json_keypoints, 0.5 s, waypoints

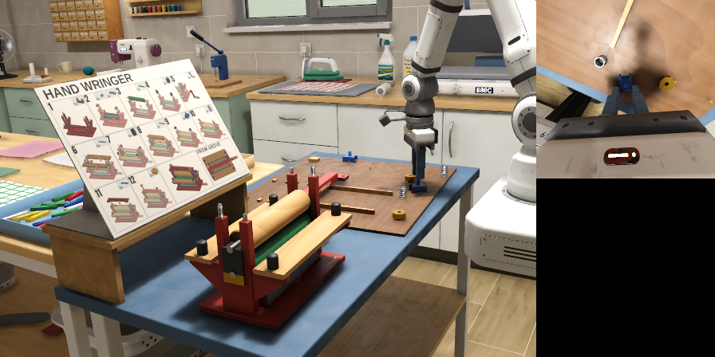R 384 -136 60, 0 0 -100, 61 -79 0, 22. Base. Camera -148 1259 528, 56 -77 -30, -82 -57 -6
{"arm": {"points": [384.0, -136.0, 180.5, 370.9, -119.3, 60.5, 397.0, -152.8, 60.5]}, "base": [0.0, 0.0, 0.000]}

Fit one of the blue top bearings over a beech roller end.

{"arm": {"points": [384.7, -136.0, 164.0, 371.3, -119.2, 44.1, 397.2, -152.9, 44.0]}}
